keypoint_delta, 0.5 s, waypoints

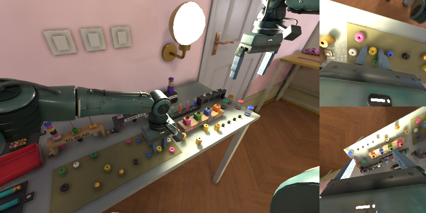R 303 177 436, 0 100 0, -96 0 -30, 110. L -3 431 321, 1 100 0, -86 1 -51, 31. Base. Camera 1209, 0 59 81, 100 0 0

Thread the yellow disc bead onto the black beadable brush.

L500493500527500516473500484 B500500500
